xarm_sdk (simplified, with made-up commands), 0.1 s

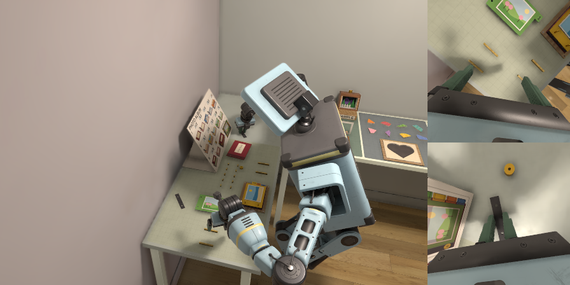R 370 -548 15, 13 -28 -95, -90 -43 0, 18. L 406 260 113, 14 -32 -94, -92 -38 -1, 106. Base. Camera 333 1130 1222, 10 -78 -61, -99 -13 0
right.set_servo_cartesian([370.3, -548.4, 14.5, -180.0, -18.2, -64.5])
right.set_gripper_position(142)
left.set_servo_cartesian([406.5, 259.7, 113.4, -179.4, -20.7, -67.7])
left.set_gripper_position(823)
base.move(0.0, 0.0, 0.0)

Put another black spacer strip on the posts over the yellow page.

right.set_servo_cartesian([368.9, -548.9, 12.5, -180.0, -18.2, -64.5])
right.set_gripper_position(122)
left.set_servo_cartesian([406.6, 259.4, 113.5, -179.4, -20.7, -67.8])
base.move(-0.1, 0.0, 0.0)
